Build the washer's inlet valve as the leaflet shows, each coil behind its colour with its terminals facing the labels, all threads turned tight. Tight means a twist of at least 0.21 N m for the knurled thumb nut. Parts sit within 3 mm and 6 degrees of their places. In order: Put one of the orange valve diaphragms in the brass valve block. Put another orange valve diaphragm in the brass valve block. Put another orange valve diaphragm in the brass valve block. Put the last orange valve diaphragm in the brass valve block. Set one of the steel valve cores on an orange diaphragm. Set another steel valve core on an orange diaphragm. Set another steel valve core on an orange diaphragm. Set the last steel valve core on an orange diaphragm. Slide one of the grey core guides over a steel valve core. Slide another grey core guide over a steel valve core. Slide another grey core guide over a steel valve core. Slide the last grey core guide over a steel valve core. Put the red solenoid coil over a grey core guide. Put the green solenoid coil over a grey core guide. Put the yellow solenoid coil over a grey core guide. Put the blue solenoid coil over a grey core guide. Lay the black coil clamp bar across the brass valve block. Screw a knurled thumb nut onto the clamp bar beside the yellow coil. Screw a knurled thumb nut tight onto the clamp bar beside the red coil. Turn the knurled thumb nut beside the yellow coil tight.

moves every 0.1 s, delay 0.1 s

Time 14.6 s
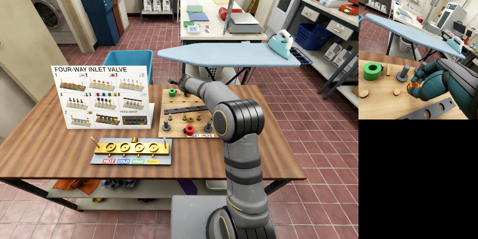C549 R506630408478594526554490583012t513527604i520549605m506555606e530564303

R437458445498461498500t500507498i499500500m499494498
R437458445498461498500t500511497i500497499m499492497
R436460444498461498500t501513496i500496499m500491497
R435467443499461498500t500513496i500496499
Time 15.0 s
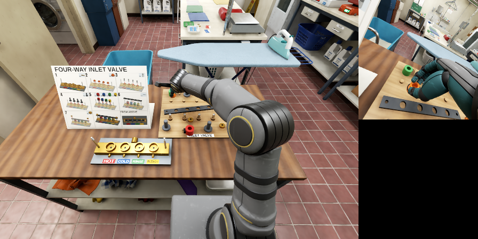C549 R487618392473595514517491598012t513527604i519549604m505554605e534555292

R434478442499461498500t500512496m500490496e509495491
R433496442499461498500t499510497i499498500m500492497
R433514443499461498500t499508498i500499500m500493497
R434526444500461498500t499506498i500501500m500494497
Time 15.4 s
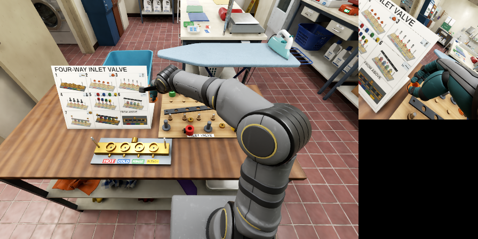C549 R467610374473596502477492597010t513528604i520548604m506554605e536553288

R434533444500461498500t499504499i500502500m499495498
R435536444501461498500t499502499i500503500m499496498
R435537444501461498500i500503501
R437538445501462498500i500499500m500494498
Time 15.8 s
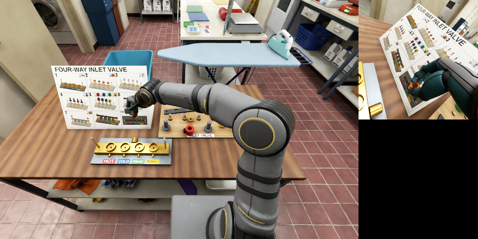C549 R446619357477597491440493580012t513527604i520549605m505555605e535556295

R440537448501465499500t499508498i500496499m500493498
R452535457500471499500t500513496i499493498m500491497
R466531469500479500500i499495499
R482522483500488500500t500511497
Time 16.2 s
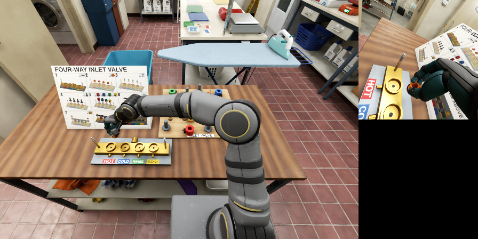C549 R428630340484598485414494551011t513527604i520547604m505554605e528565305

R492513492t500505499i500500499m500495498
Rt499503499i500501500m500496498
Rt499502499i500502500
Rm500497499
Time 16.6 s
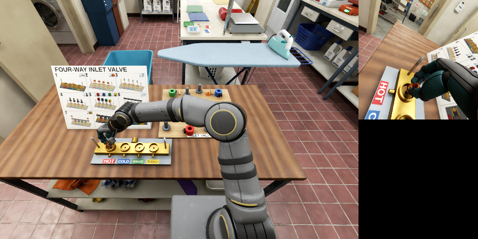C549 R423636336486598483409494542011t513527604i519548604m505554605e525570309

Rt500503500m500496499
R502499500498500501500t500504499
R502502502487500508500t500505499m500495498
R503504503477500514500
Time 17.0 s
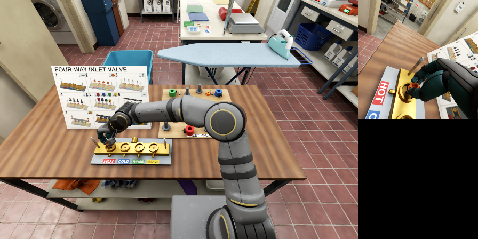C549 R423636336486598483409494542013t512526604i519549604m506554605e525570309

R503506505477500514500t500504499m500496498
R502506504
R501507502493500505500t500503499
R501509500t500504499
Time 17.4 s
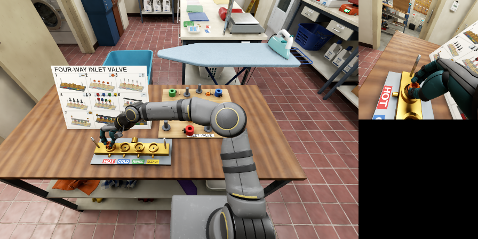C549 R423638336474590464410492543012t512526604i519549604m506554605e531580317

R501508500t500505499i500499500m499495499
Rt501507499i500498500
Rt501509498m499495499
Rt500507498m500496499
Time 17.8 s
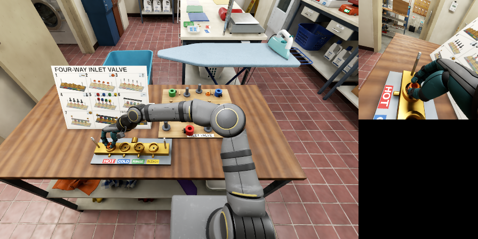C549 R423640336473588462410491544012t513525605i519548604m505553605e531582318

Rt498505499i500501500
Rt498504499m500497499
Rt498503499m500498499
Rt500502500i500499500m500499500
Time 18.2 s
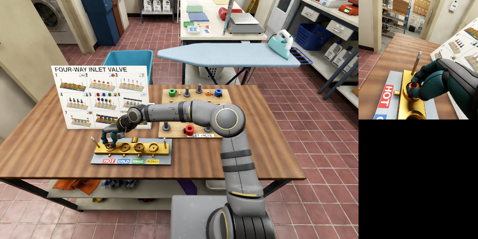C549 R423640336473588462410491543012t514526605i519548604m505553605e531582318

R500499500t501500500i500499500m500501500
Rt500499500i500501500m500502500
Rt500499500i500502500m500502500
Rt500498499i500503500m500503500
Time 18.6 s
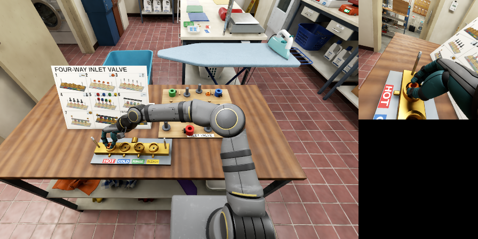C549 R423640336473588462410491544013t515525605i519547604m505554605e531582318

Rt500495499i500508500m500506500
Rt499490500i500514501m500512500
R501497500t499489500i500515501m500515500
R505488501500501500500t499492500m500513499e505495498
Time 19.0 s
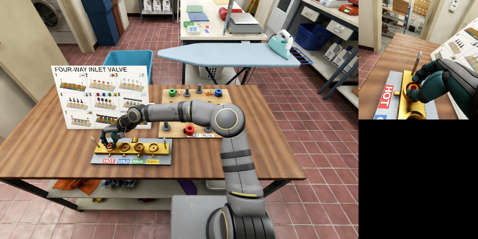C549 R423640336473588462410491544024t514520604i519555605m506559605e531582318

R512478504501504500500m500503500e512486493
R532474511502511498500i501502500m500497500e527471483
R553475518504518497500
R571480524505524496500
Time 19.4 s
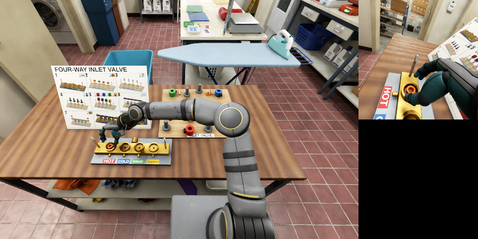C549 R426636337472589464412491547042t513513604i520565605m506569605e534579316

R581484526505527495500
R585487528505529494500
R586489528505529493500
R586490529504529493500
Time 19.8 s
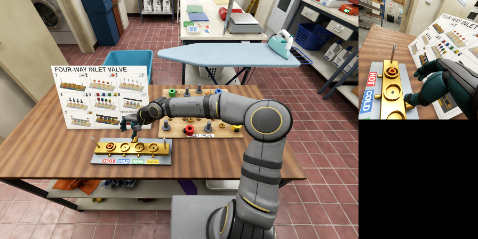C549 R448630345468592477427491568041t513512604i520566605m506566605e548564303

R586490529504529493500
R586492529503529492500
R586493529503530492500
R585496529502529491500
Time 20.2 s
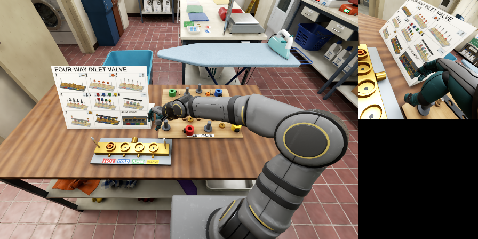C549 R474627354469595491450492586041t513512604i520566605m506566605e553554285

R585498530501529492500
R585500530500529492500
R585501530500529492500
R585502530500530491500
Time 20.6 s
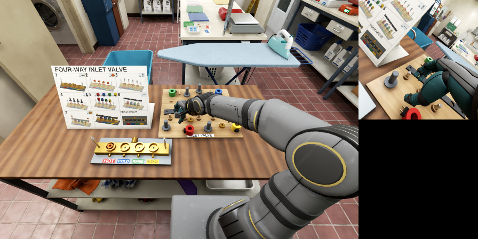C549 R500626363476597501478494597041t513512604i520566605m506566605e550550274

R585503530500529491500
R584507530499529491500
R583512531498529492500
R582519530498530492500e514510531
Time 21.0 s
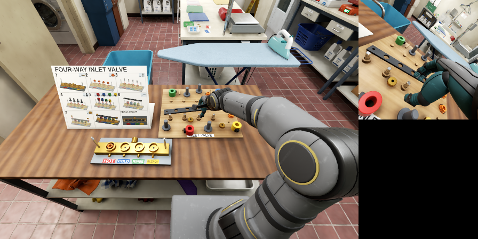C549 R526627372485599506508495600041t513512604i520566605m506566605e545549274

R581526530497530492500
R579530529497529491500
R574531528496527492500
R559531523497522493500
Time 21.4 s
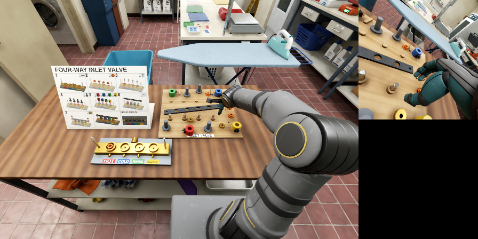C549 R551634381495600506538497592041t513512604i520566605m506566605e550552283

R542529516498516495500
R524521509
hold
hold
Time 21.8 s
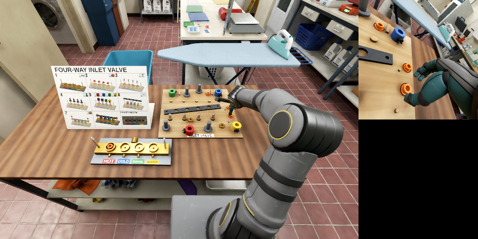C549 R566642386501600503556497583041t513512604i520566605m506566605e554558293

R501502501
hold
hold
hold
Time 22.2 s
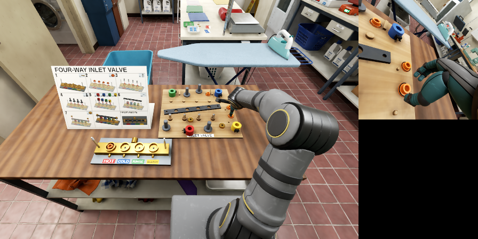C549 R567644387502600503556496582041t513512604i520566605m506566605e554559294

hold
R499500500
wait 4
R499506500499501500500t499506500i500494500m500495500
R499511500t499511500i500489500m500489500
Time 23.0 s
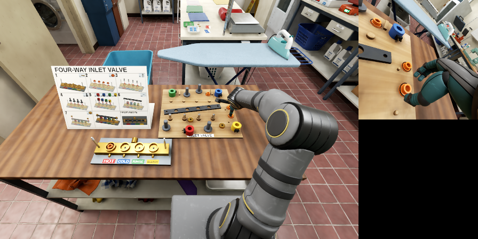C549 R567644387502600503556496583041t513512604i520566605m506566605e553559294

R499516500t500512500i500488500m500488500
R499515500t500510500i500494500m500490500
R500511500t500503500i500495500m500495500
R500506500t500503500
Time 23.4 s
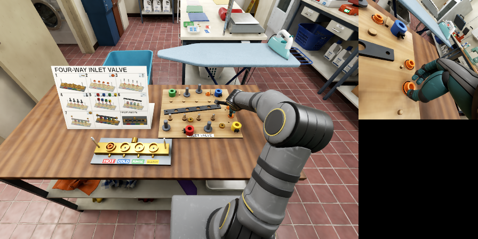C549 R567648387502600503557497582018t513523604i520555606m506555605e553560296

Rt500501499i499498499
Rt501508497i499496498m500496498
Rt501513496i499494498m499493497
Rt501514496i499494498
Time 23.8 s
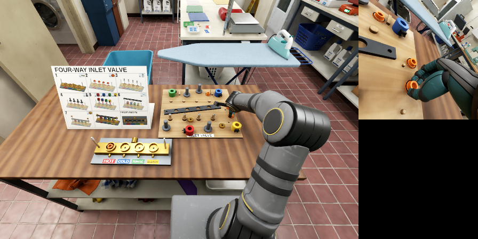C549 R567649387502600503557497582015t513525604i520552605m506553605e553561297

Ri499493498m499492497
R500498500
R497488499500499500500t501513496
R491476497500496500500
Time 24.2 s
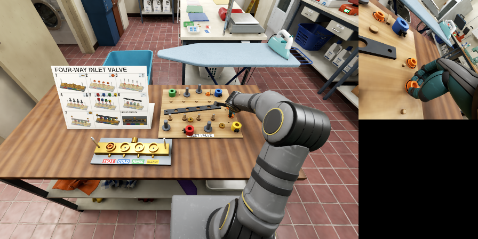C549 R567649387502600503557497582012t513526604i520551605m505552605e553560297

R473466489500488500500
R454461481500480500500
R438461474500474500500
R430462471500470500500
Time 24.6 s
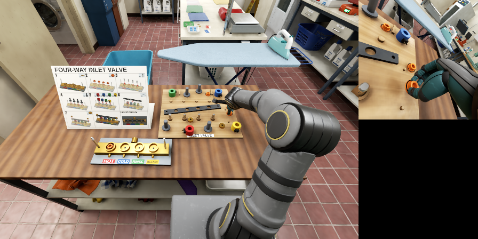C549 R560641385502600503549497587012t513526604i520551605m505552605e551556291

R425466469500469500500
R422470468500468500500
R419479467499468500500
R417487467499467500500
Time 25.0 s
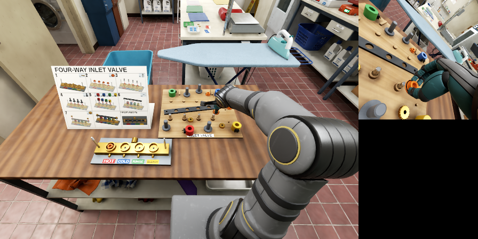C549 R539630376501600504520496598012t513526604i520551605m505552605e544550278

R416494466499467501500t500513495
R416498466500467501500
R416501466500468501500
R416502466500468501500
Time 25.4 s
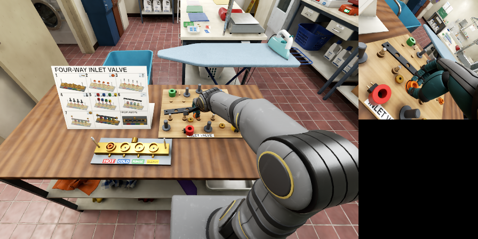C549 R513626366500600503486497599012t513526604i520551605m505552605e535547269

R416504466499468501500
R416505466499468500500e511502517
R416506466499468501500e517505529
R416506467500468501500e515508539
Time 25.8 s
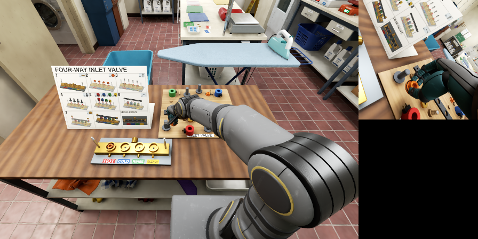C549 R488628355499600503454497589012t513527603i520551605m505552605e533547269

R417507467500468501500
R417508467500468501500
R419510467500469501500
R424511469500470501500
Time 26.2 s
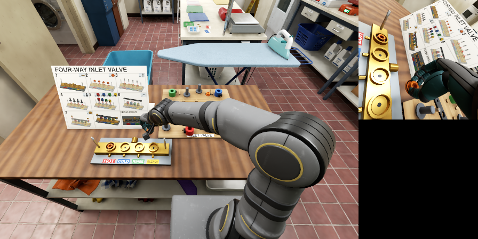C549 R462629345498600502427497569012t513527603i520551605m505552605e537550281

R439514474500476500500
R456517481500482500500t499513497m500492497
R475514489
hold
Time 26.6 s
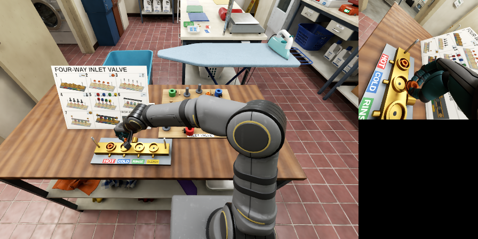C549 R441633337498600501411497546012t512526603i520551605m505552605e531556293

R496503498500498501500
R500500500t501512496i499496499
Rt501510496i499497499m500493497
Rt501509498i500498500m500494498
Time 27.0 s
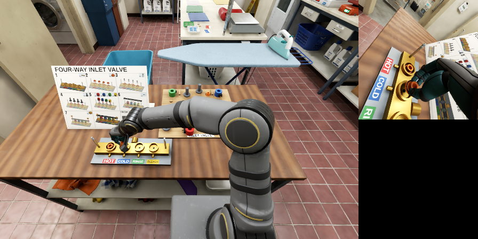C549 R438636335497600501409497542012t511526604i520550604m505553605e529558296

R501500500t501508498
R501502500501500499500t501511497i499496499m500493497
R501505500502500497500
R501507500t501510497i499496499
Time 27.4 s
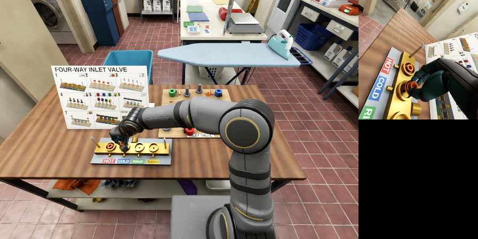C549 R438636335497600502409497542013t512526604i520551605m505553605e529558296

R501509500t501509498m500493498
R501511500t501508498i500497499
R502512500m500494498
R501510500t500507498i500498500m500495498
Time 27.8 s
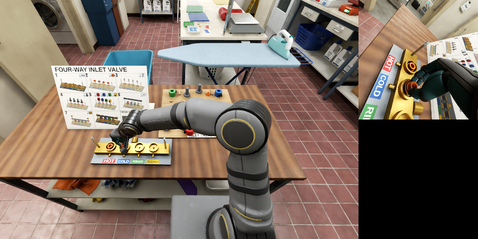C549 R438638335500600503409498542013t512525604i520550605m505552605e528558295

Rt500505499i500499500m500496498
Rt500504499
Rt500503500i499500500m500496499
Rt501500500i500501500m500498500
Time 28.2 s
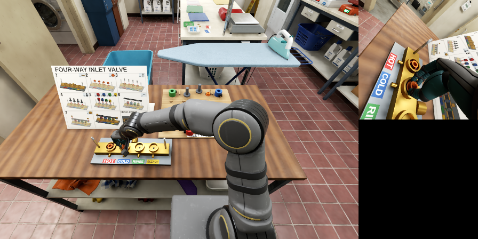C549 R438641335500600503409498542013t512525604i520551605m506553605e527558296

Rt501501500
hold
R501500500t500501500m500499499
R501499500t500499500m500500499
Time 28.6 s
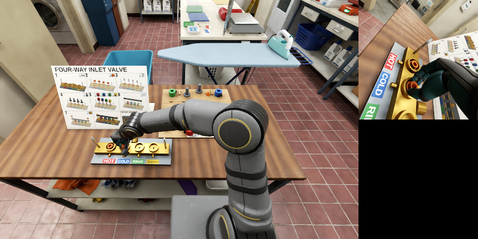C549 R438641335500600503409498542014t512525604i520551605m506553606e527558296

Rt500498500i500501500m500501499
Rt500497500i500502500m500502500
Rt500496500i500503500m500503500
Rt500493500i500508500m500506500
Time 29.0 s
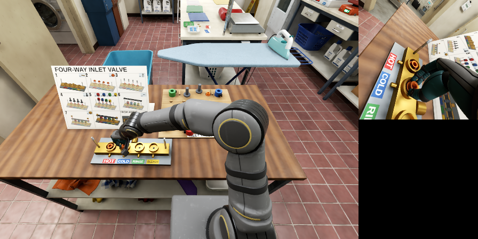C549 R438641335500600503409498542016t512524604i520552605m506555605e527558296

Rt501486500i500513500m500510500
R502498500t501483500i500512500m500509500
R504488502500501500500
R510476505500503500500t500497500
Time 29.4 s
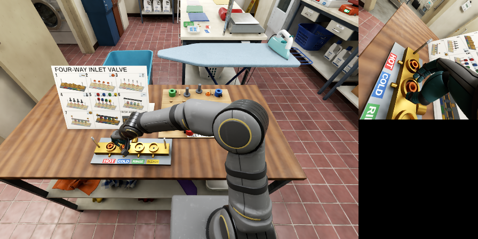C549 R438641335500600503409498542037t512514604i520563605m506563606e527558296

R529470515500510500500t500502500
R550471526500517501500t500504500
R568477536499524501500
R578482541499527501500
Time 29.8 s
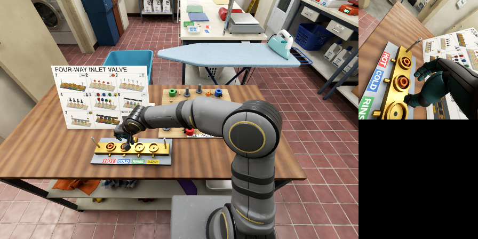C549 R445633339500600503413498549042t513511604i520566605m506566606e531555291

R582486543499528500500
R584488543500529500500
R585491543500529500500
R585493544500529500500
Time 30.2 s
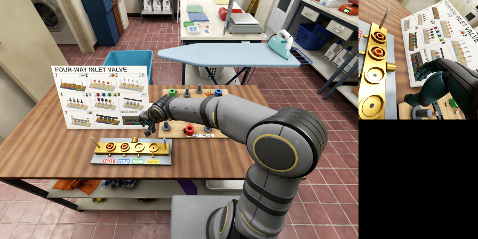C549 R468628351499600503430498571041t513512604i520566605m506566606e538550281

R585497544500528500500
R585501544500528500500
R585504544500529500500
R585507543500529500500e515505514
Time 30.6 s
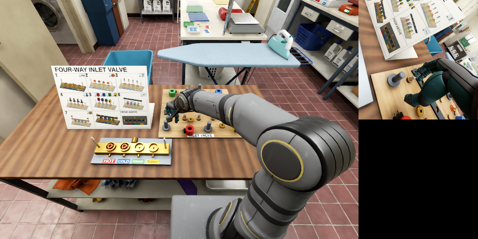C549 R494627365500600503455498589041t513512604i520566605m506566606e540549277

R585509543500529500500
R585511543501529500500
R584512544501529500500
R584514544501529500500
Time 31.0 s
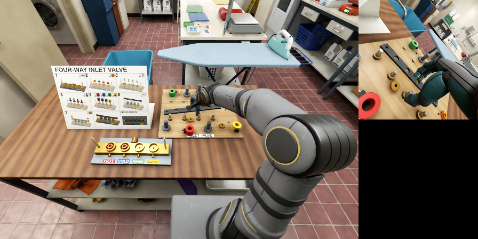C549 R519629377500600502484498599041t513512604i520566605m506566606e545551282

R583516544501528499500
R583519543501528499500
R581521542501528499500
R576523540501527499500
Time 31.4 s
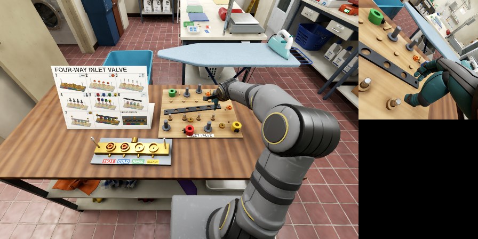C549 R545634391500600503514497599041t513512604i520566605m506566606e549556291

R561524532501522499500
R544524523501516499500
R525518514
hold
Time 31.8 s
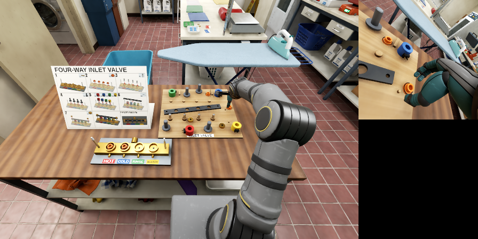C549 R565641401501600503538497592041t513512604i520566605m506566606e552564302

hold
hold
hold
R499506500500501501500t500503500i500497500m499497499
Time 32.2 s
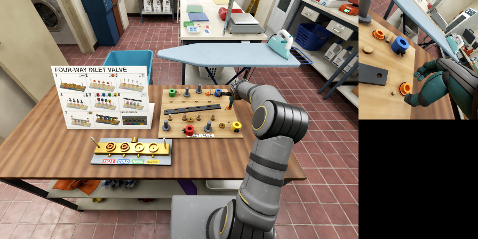C549 R569644403502600503541496591041t513512604i520566605m506566606e552567304

R498512500t500508500i500492500m499491499
R498516500t500512500i500488500m500488500
R499515500t500511500i500488500m500489500
R500511500t500508500i500495500m500496500
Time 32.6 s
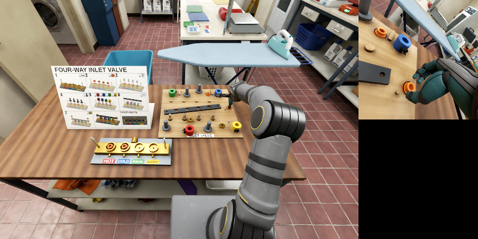C549 R568647403501600503542497591024t513520604i520558605m505557605e552567305

Rt500502500i500496500m500497500
hold
Rt500503499i499496499m500497499
Rt501510497i499494498m500495498
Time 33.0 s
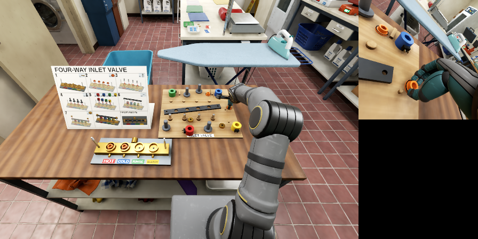C549 R568649403501600503542497591016t513524604i520553606m505553605e551568306

Rt502515495i499493497m500493497
hold
R500497500i499492498m499493498
R496487498500498500500t501513496
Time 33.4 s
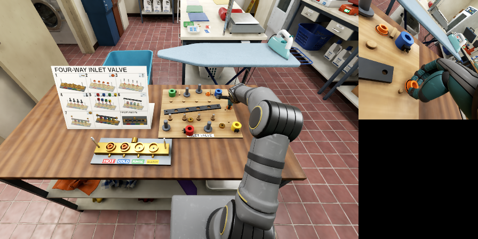C549 R568649403501600503542497591013t513526603i521552605m506552605e551568306

R490475494500494500500e505488486
R472467483500485500500m500493497e506478473
R454463472500475500500
R437464462500468500500t500511497i498494498m500495497
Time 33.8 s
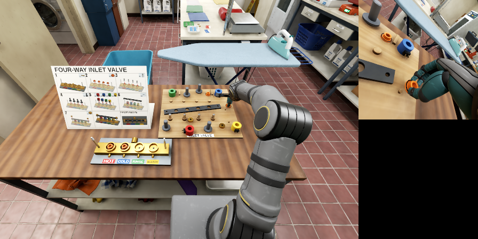C549 R564643400501600503535497594012t513526604i521551605m505551605e552565303

R429466457500464500500t500510497i498495498m500495498
R424472454500462500500t500509497m500496498
R421480453500461500500
R419487452500460500500t501510497m500495498
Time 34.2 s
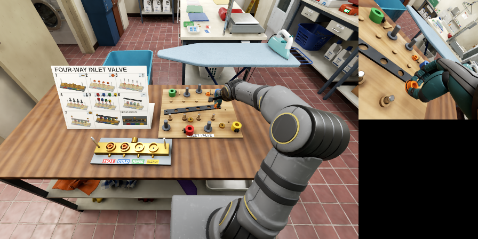C549 R543633388500600504499496600013t513526604i520551605m505551605e553556290

R419492451499460500500t501513496i499494498
R419494451499461500500i499493498m500494498e512498484
R419496451499461500500t501514496
R418497451500461501500m500494497
